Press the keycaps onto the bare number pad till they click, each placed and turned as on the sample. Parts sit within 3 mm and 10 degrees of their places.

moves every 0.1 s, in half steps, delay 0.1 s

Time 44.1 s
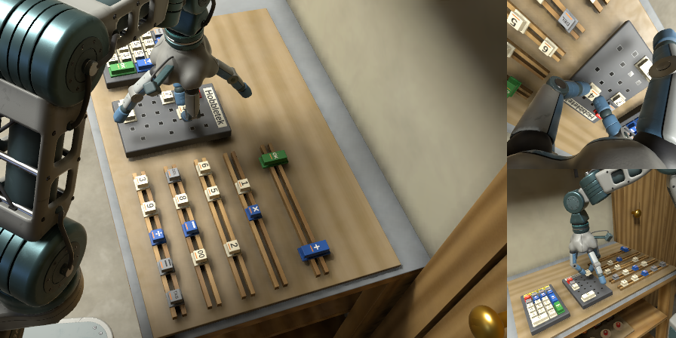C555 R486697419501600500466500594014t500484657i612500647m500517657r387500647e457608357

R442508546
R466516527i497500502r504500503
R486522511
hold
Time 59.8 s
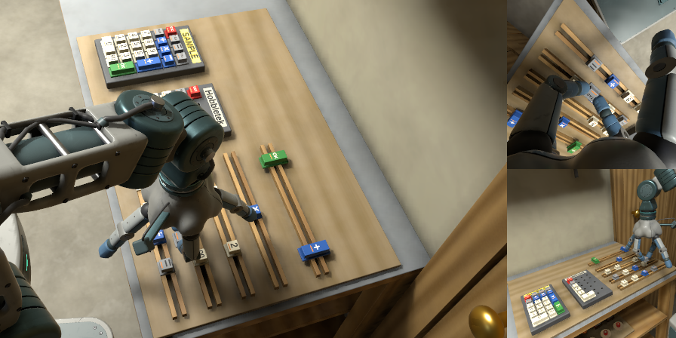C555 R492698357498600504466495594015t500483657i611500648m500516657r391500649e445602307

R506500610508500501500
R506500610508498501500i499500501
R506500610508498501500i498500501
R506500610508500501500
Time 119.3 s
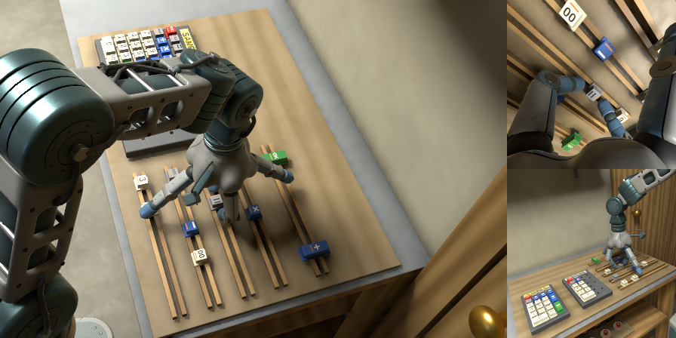C555 R505709377500600500466500594034t500473657i622500640m500526657r377500639e463606332

R500482500r505500504
R500476500i497500503m500498500r505500504
R500474500500508500500t500499500i505500496m500501501r496500497
R500482500500540500500
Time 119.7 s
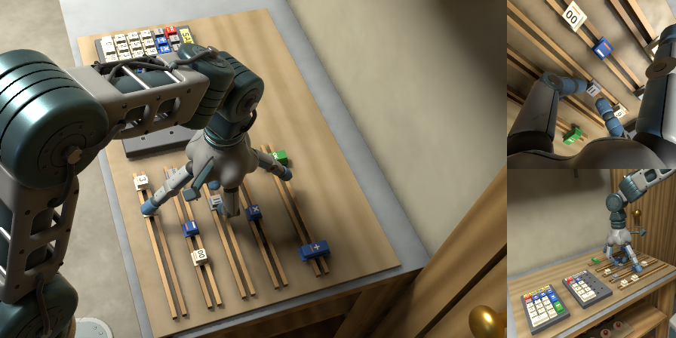C555 R505705377500600500467500594027t500477657i619500643m500522656r382500643e462606331

R500494500500576500500t500499501m500502501
R500500500499594502500
R500500500499596502500
R500500500500596500500
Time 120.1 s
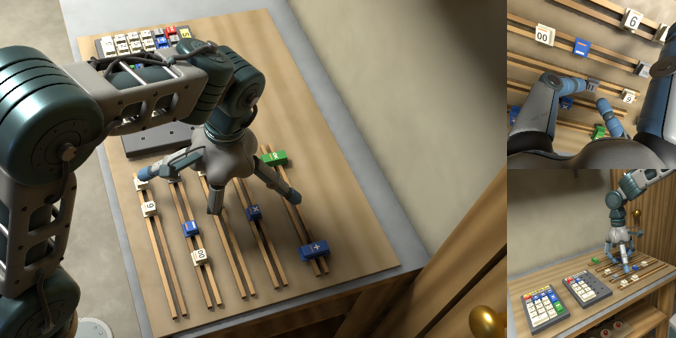C555 R505703377500600500520500598030t500475658i624500638m500524657r376500638e460605331

R501500498500598500500
R500500500500598500500
R500500500500592500500
R498500499500566500500e500500496
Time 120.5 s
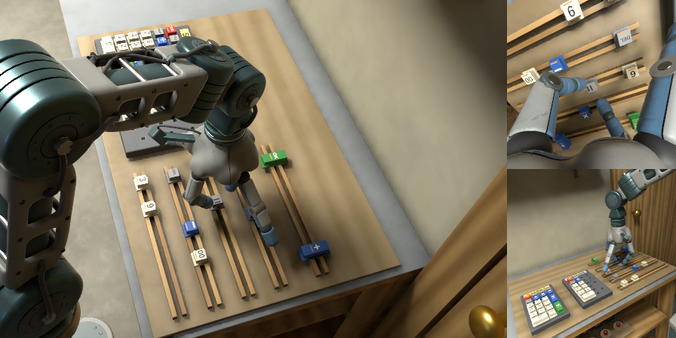C555 R505703377500600500579500561030t500475658i624500638m500524657r376500638e460604332

R496500498500540500500
R497502497500522500500
R496502498500514500500
R498500499500508500500
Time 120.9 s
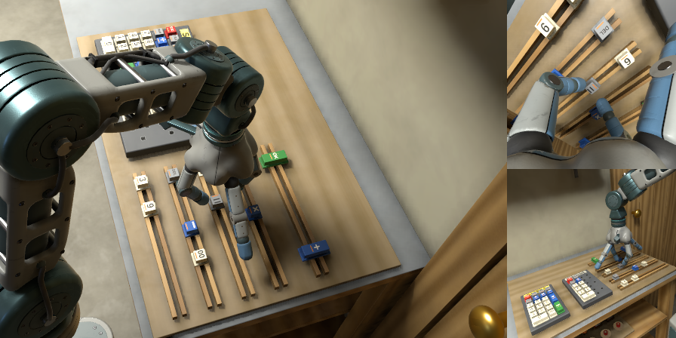C555 R505703377500600499593500536030t500475658i624500638m500524657r376500638e460604332

hold
hold
hold
R499512502t500506499m500495500
R498522504
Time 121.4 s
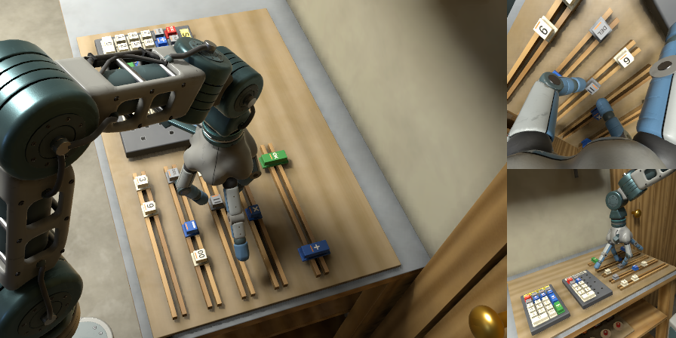C555 R505703377500600499594500534030t500475658i624500638m500524657r376500638e459604332

R498522504502502501500t500505500m500495500
R500514500t500504500m500495500
R501506498t500501500m500499500
R500500500t500504498i498500502m500494497r502500502
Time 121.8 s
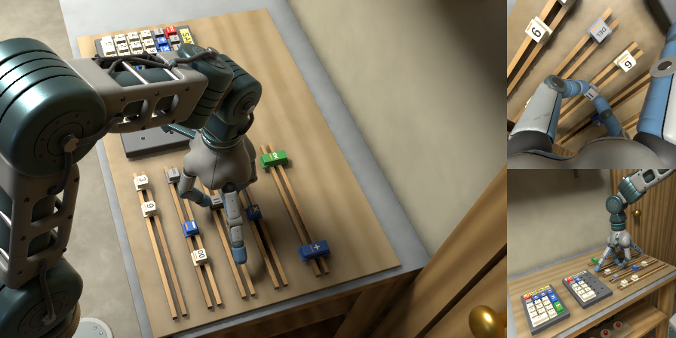C555 R505707377500600500594500533018t500482657i624500638m500519657r376500638e461605333

R500488500i495500504m500494497r505500504
R500474500i493500506r506500506
R500458500i493500506r507500506
R498454499498492499500i493500505r507500505
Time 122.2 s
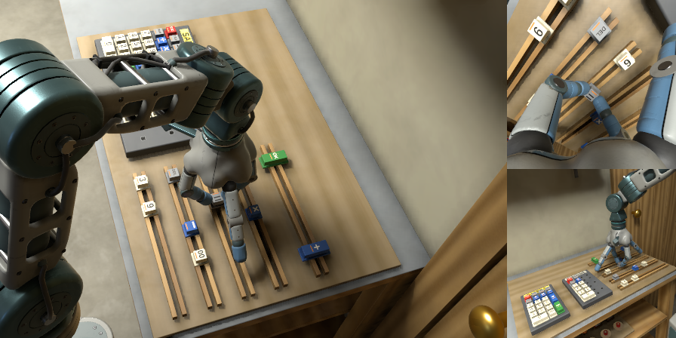C555 R505705377500600500594500533015t500483657i620500642m500517657r380500642e460605332

R500468500498454499500i494500504r504500503
R500488500500416500500r503500502
R500500500500396500500i494500504r505500503
R500500500500392500500
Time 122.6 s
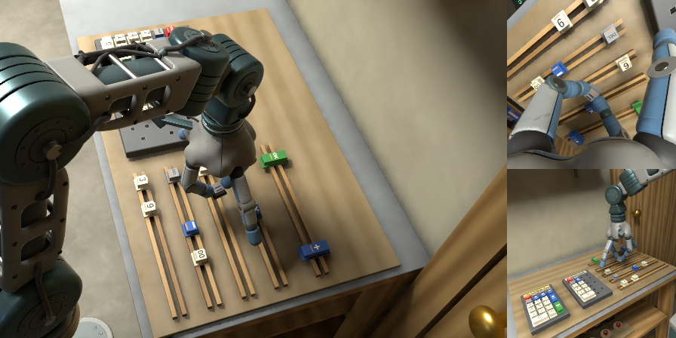C555 R505698377500600500580500561015t500483657i612500647m500517657r386500647e458604330

R500500500500392500500r505500503
R498500504500398500500
R496498518502430501500
R493494541504466500500
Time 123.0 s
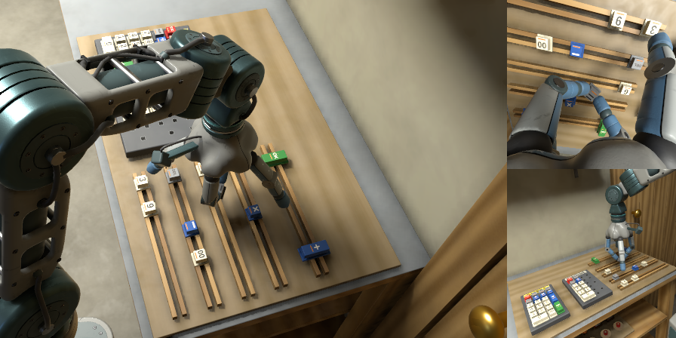C555 R504699377500600500515500599015t500483657i608500650m500517657r391500650e459604329

R489494569509480500500
R486496590513478501500
R484500600514476502500
R485500603514476502500
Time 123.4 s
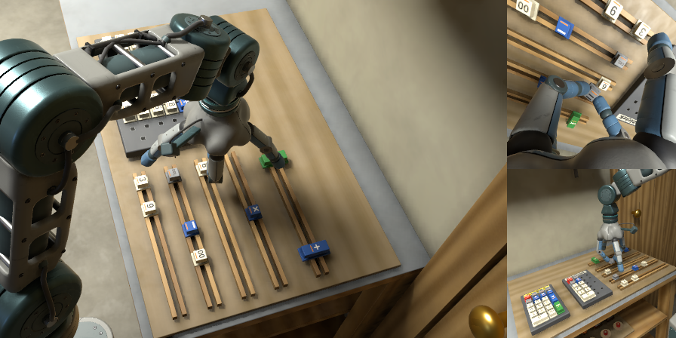C555 R502697391499600506492494599015t500483657i608500651m500517657r392500650e460605335

R485500603514476502500
R484500600514476502500
R486504586514480502500
R489510565511484500500
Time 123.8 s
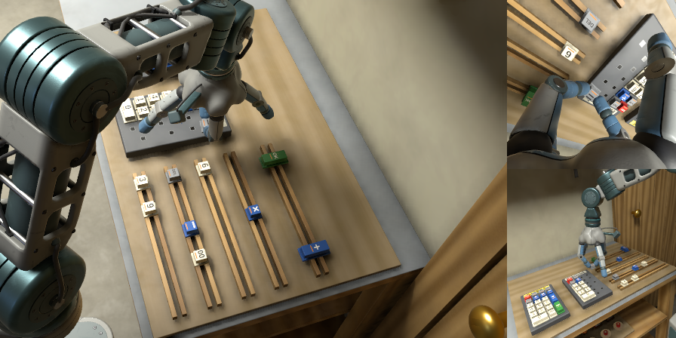C555 R498698412495599515475484595015t500483657i608500651m500517657r392500650e464609346

R495518537506490501500
R498520514
R501514503
hold
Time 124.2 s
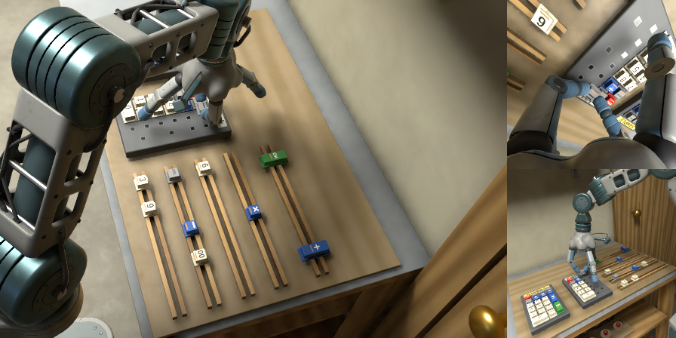C555 R497701422493598519467480592015t500483657i608500651m500517657r392500650e466611352

hold
hold
R498504499
R498508499
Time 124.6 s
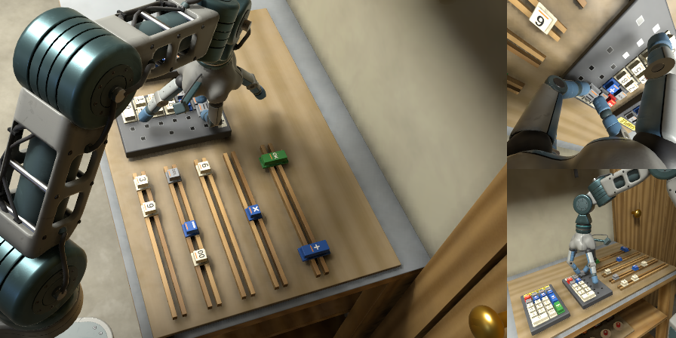C555 R497701422493598519467480592015t500483657i608500651m500517657r392500650e466611352

R498510499
R500508500
R500506500
hold
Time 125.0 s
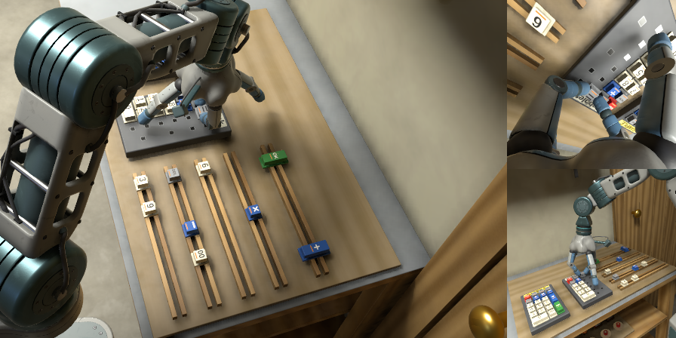C555 R496703422493598519467480592015t500483657i608500651m500517657r392500650e467611353

hold
hold
Rt500502499m500498499
Rt500500499m500500501
Rt500498500m500502500
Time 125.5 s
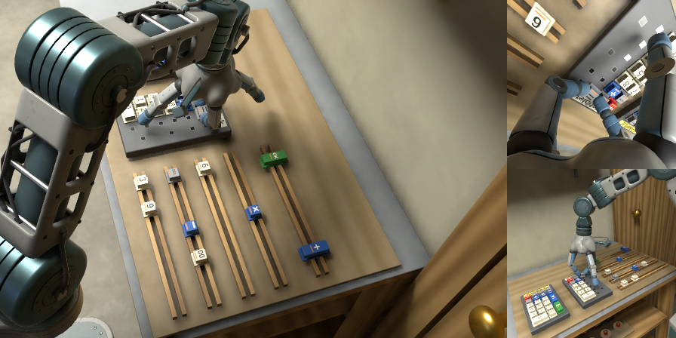C555 R496704422493598519467480592015t500483657i608500651m500517657r392500650e467612353

Rt500495500m500504499
Rt500495500m500505499
Rm500504500
hold
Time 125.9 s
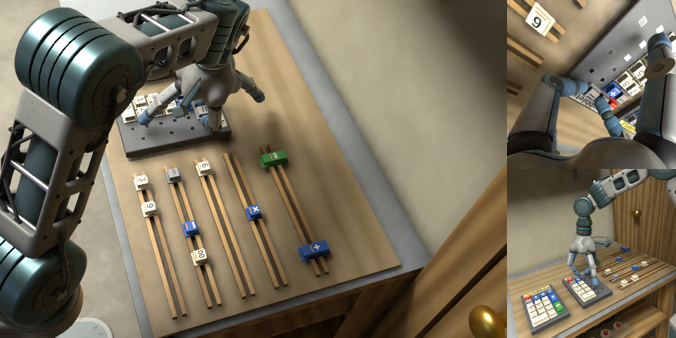C555 R496704422493598519467480592023t500478656i608500651m500520656r392500650e467612353

Rm500503501
R500496500m500504501
R501492498
R505490489496500498500i504500498r496500498
R511492476491500496500t500499501i510500493m500501501r490500493
